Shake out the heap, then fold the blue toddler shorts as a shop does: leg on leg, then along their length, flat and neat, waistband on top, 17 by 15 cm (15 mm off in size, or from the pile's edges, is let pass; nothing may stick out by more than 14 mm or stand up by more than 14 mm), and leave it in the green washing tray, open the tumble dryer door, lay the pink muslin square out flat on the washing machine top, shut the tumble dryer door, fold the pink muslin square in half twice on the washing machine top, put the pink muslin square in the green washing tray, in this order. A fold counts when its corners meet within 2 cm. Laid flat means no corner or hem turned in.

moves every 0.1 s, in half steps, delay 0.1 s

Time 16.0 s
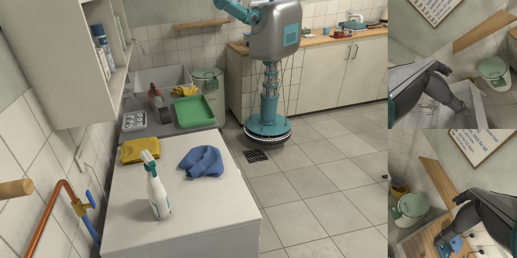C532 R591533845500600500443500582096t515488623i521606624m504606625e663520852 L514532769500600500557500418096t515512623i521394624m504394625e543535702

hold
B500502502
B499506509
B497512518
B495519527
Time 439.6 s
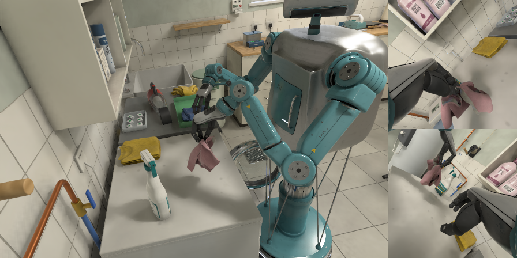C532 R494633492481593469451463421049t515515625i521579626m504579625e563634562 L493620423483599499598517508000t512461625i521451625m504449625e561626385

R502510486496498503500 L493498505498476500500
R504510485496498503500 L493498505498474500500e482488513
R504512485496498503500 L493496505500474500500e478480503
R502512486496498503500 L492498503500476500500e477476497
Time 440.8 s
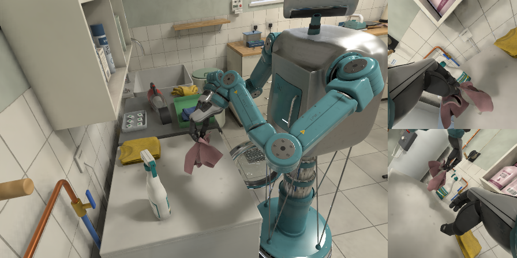C532 R495637486478591464454458422049t515515625i521579626m504579625e566637559 L490619424484598493589518541000t512461625i521451625m504449625e548607377

R500500500
hold
hold
hold
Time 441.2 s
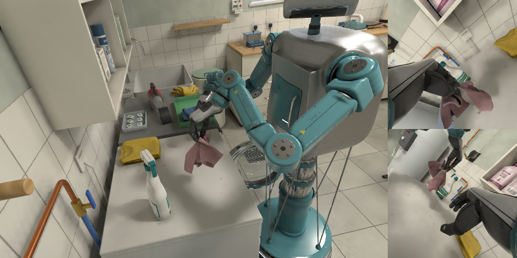C532 R495637486478591464454458422049t515515625i521579626m504579625e566637559 L490619424484598493589518541000t512461625i521451625m504449625e548607377

hold
R502500500 L502500500
hold
R502500502
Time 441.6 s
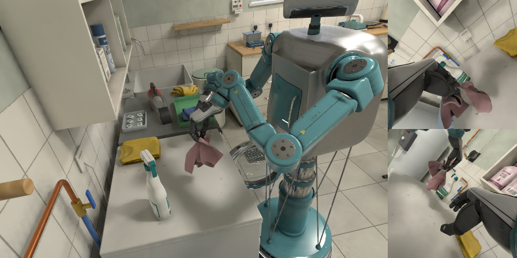C532 R495637486478591464454458422049t515515625i521579626m504579625e567637559 L491619424484598493589518541000t512461625i521451625m504449625e548607377

hold
hold
hold
hold
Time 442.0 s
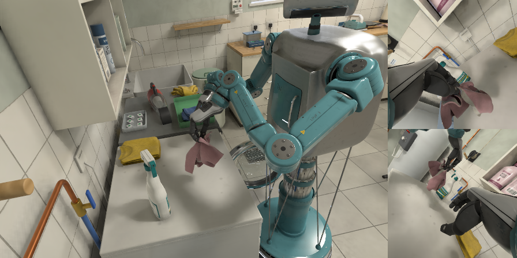C532 R495637486478591464454458422049t515515625i521579626m504579625e567637559 L491619424484598493589518541000t512461625i521451625m504449625e548607377

hold
hold
hold
hold
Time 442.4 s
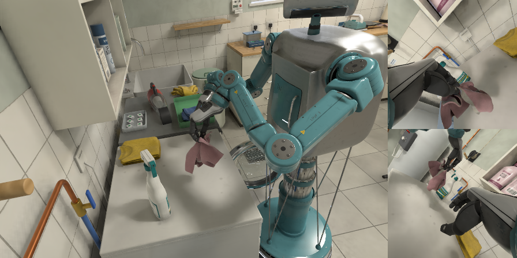C532 R495637486478591464454458422049t515515625i521579626m504579625e567637559 L491619424484598493589518541000t512461625i521451625m504449625e548607377

hold
hold
hold
hold
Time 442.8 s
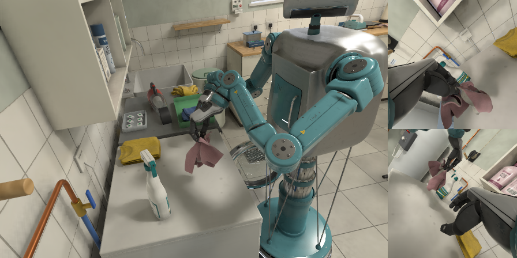C532 R495637486478591464454458422049t515515625i521579626m504579625e567637559 L491619424484598493589518541000t512461625i521451625m504449625e548607377

hold
R504500497502498502500t501504500i500495500m500496500 L498500502
R507498495505494505500t501506500i500497500m500499500 L497500505
R511494490507492509500t501514498i500492499m500496499 L495500509
R513492488510490513500t500502500i500498500m500497500 L495500511
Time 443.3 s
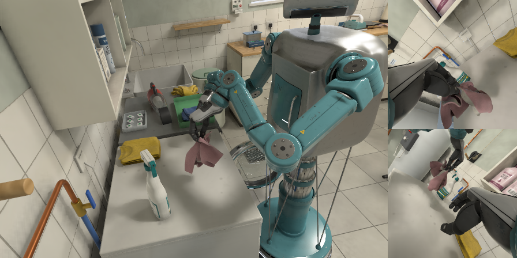C532 R496637486477591465457458420043t515519625i521576626m504577625e566637560 L490619425484598493589518541000t512461625i521451625m504449625e547607378

R516492486512490516500t500506499i500494499 L494500513
R520492483515488518500t500495501i500501500 L492500513
R520492481517486520500 L490500514
R518492481517486520500 L490500514
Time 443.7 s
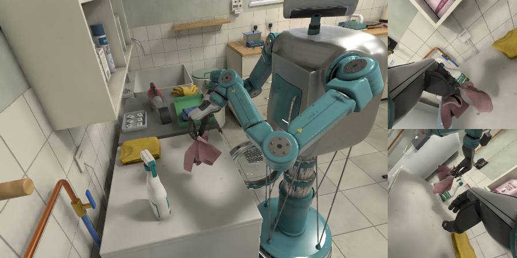C532 R500635483468590472469462413035t515523624i521572625m504574625e565636560 L489619428484598493589518541000t512461625i521451625m504449625e546606381

R517492479515486518500 L490500515
R517492477515486518500i500501500e490500489 L490500515
R517490477515486518500e488500485 L490498515
R515490476515486520500 L490498514
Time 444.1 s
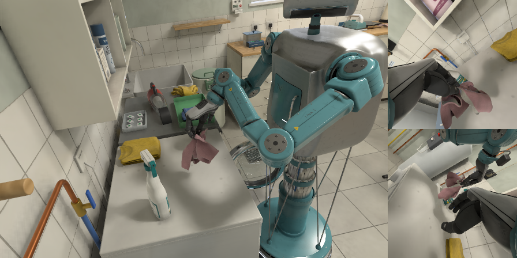C532 R503633478458588478483469407039t515520625i521574625m504574625e562636558 L486619431484598493590518541000t512461625i521451625m504449625e544605384

R513492476515486520500 L490500514
R511492474515486518500 L490500515
R510490470513488520500 L488500518e490490514
R508490467511490523500 L488500518e487484512
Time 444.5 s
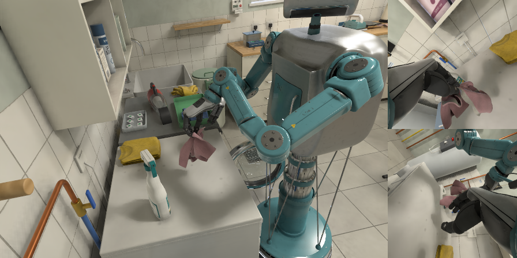C532 R505631473448584483496478403039t515520625i521574625m504574625e558635555 L484619434484598493589518541000t512461625i521451625m504449625e543604387

R509490460509492523500 L487500520e487482512
R510488456509494525500 L485500522e486482514
R512486454507494525500 L485500524e486482516
R510486454505494524500 L485500522e488482516
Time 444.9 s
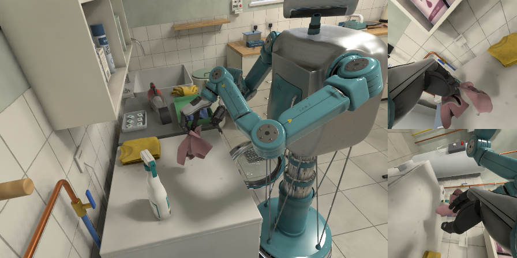C532 R506629465435574485505485401039t515520625i521574625m504574625e555637548 L481619438484598493589518541000t512461625i521451625m504449625e540601390

R510488454505494524500 L485498522e490482515
R510490454507494525500 L487500522e490482515
R510492454507494525500 L487500520
R508492457507494525500 L486500518
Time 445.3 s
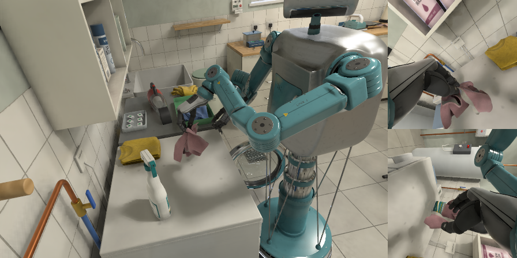C532 R508626455423562486511491401039t515520625i521574625m504574625e555639540 L478619443484598493589518541000t512461625i521451625m504449625e538597393

R507494461507494525500 L488500518
R505496463505494524500 L490500517
R499496460503496520500 L488500516
R492498457500498516500 L488500518
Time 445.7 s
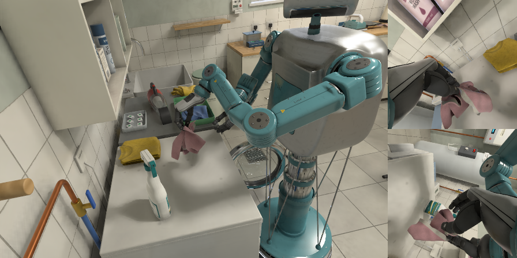C532 R509624447414549485516498401039t515520625i521574625m504574625e554639534 L476619447484598493590517541000t512461625i521451625m504449625e537596397

R486498459500500514500 L490500514
R482500468500500512500 L493498511
R483500478499498510500 L497498506
R486500488501498506500 L498500502
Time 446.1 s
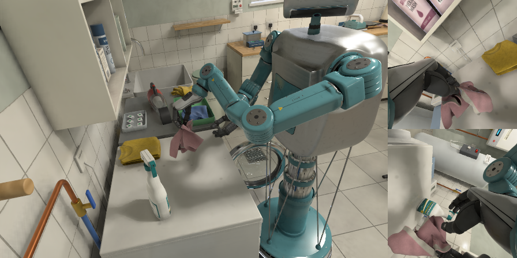C532 R505623439410540485516500401039t515520625i521574625m504574625e553639529 L474619449484598493589518541000t512461625i521451625m504449625e536596400

R493500495501500504500
hold
L500500500
hold
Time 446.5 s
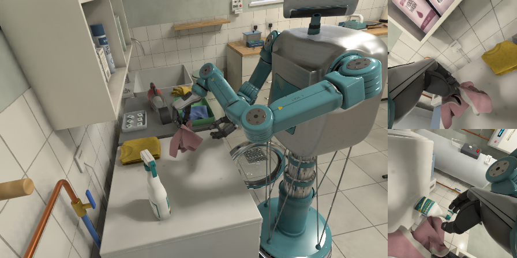C532 R504623438409538485516501401039t515520625i521574625m504574625e553639529 L474619449484598493589518541000t512461625i521451625m504449625e536596400

hold
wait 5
R498500500t500501500
R494502499t500505500i500496500m500495500
R490504497
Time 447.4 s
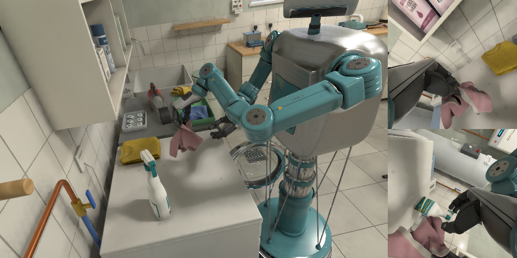C532 R504623438409538485516500401039t515520625i521574625m504574625e553639529 L474619449484598493589518541000t512461625i521451625m504449625e536596400

R483508496i500496500
R479510497t500506499i500497500m500499500
R473512496t499500500i500499500
R469514494
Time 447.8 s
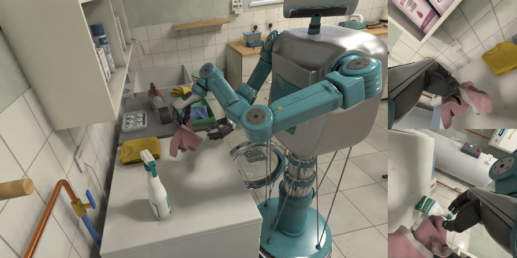C532 R500625437409538485516501401028t516526624i521569625m504569625e551638530 L474619449484598493589518541000t512461625i521451625m504449625e536596400

R469514492t500498500
R469514494
R471512496498498500500
R475510497
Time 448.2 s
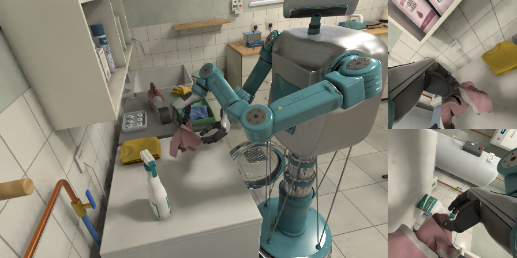C532 R494628436409538485516500401030t515525624i521569625m504570625e549637530 L474619449484598493589518541000t512461625i521451625m504449625e536596400

R481510496
R487506496
hold
R498500500
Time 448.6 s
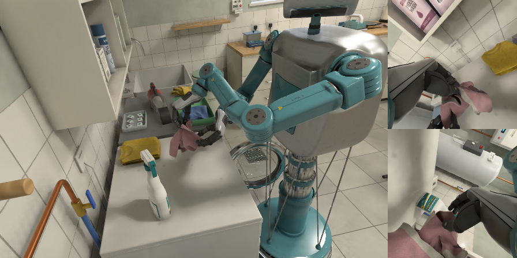C532 R490630435409537484517500401030t515525624i521570625m504570625e548636530 L474619449484598493589518541000t512461625i521451625m504449625e536596400

hold
hold
hold
Rt500505500i500496500m500495500
hold
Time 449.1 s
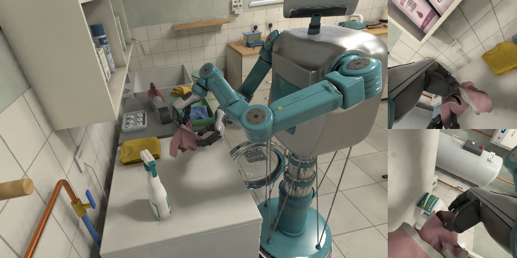C532 R490630435409537484517500401030t515525624i521569625m504569625e547636530 L474619449484598493589518541000t512461625i521451625m504449625e536596400

Ri500496500
Rt500504500i500496500m500495500
Rt500503500i500496500m500495500
Rt500503500i500496500m500495500
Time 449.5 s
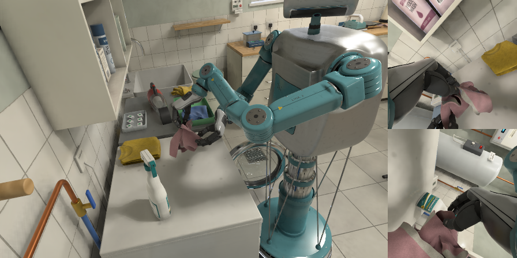C532 R490630435409537484517500401018t515530624i521564625m504563625e547636530 L474619449484598493589518541000t512461625i521451625m504449625e536596400

Rt500504500i500495500m500495500
Ri500495500m500495500
Rt500504500i500495500m500495500
Rt500504500i500495500m500495500
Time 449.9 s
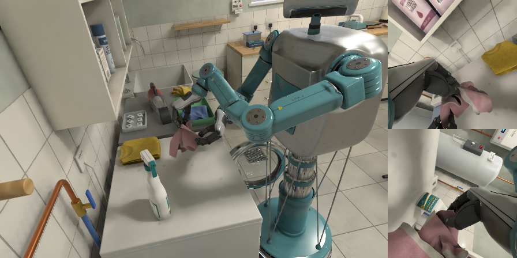C532 R490630435409537484517500401008t516534624i521559625m504557625e548636530 L474619449484598493589518541000t512461625i521451625m504449625e536596400

Rt499504500i500495500m500495500
Rt499504500i500495500m500495500
Rt500504500i500495500m500495500
Rt500505500i500494499m500495500
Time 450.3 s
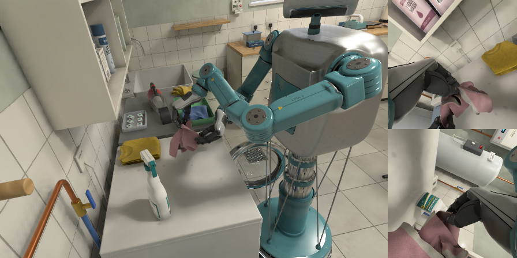C532 R490630435409537484517500401000t515538625i521553626m504551626e548636530 L474619449484598493589518541000t512461625i521451625m504449625e536596400

Rt500506500i500493499
Ri500495498m500498499
Rt502516495i499490496m501494497
Rt503528488i497483492m501489494
